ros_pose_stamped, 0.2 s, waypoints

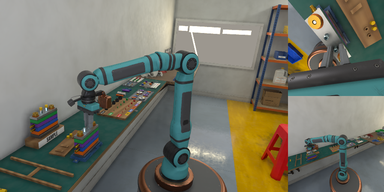R 586 209 938, 0 0 -100, 73 -68 0, 18. Base. Camera 435 1218 1442, -11 -94 -32, -99 9 6
pose: {position: {x: 0.5856, y: 0.2087, z: 0.9377}, orientation: {x: 0.917, y: 0.400, z: -0.001, w: 0.002}}
gripper: {position: 0.0182}
base: {forward: 0.0000, left: 0.0000, turn_left: 0.000}

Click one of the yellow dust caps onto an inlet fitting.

pose: {position: {x: 0.5943, y: 0.1995, z: 0.9569}, orientation: {x: 0.906, y: 0.423, z: 0.000, w: 0.001}}
base: {forward: -0.0001, left: -0.0001, turn_left: 0.000}
